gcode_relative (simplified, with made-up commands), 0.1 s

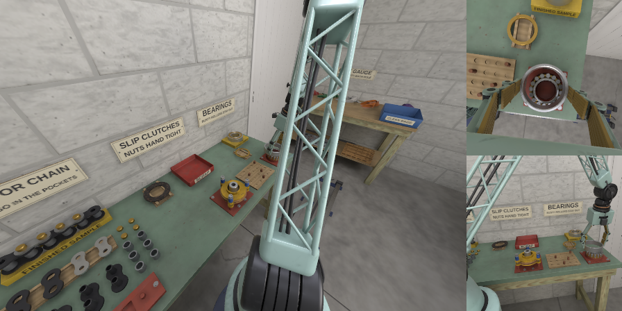R 376 -673 93, 19 1 -98, 1 -100 -1, 123. Base. Camera 36 143 670, 51 -60 -61, -76 -65 0

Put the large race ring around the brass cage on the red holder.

G91 G1 X-3.6 Y-1.7 Z-0.1 A0.0 B0.0 C0.0 S114.3
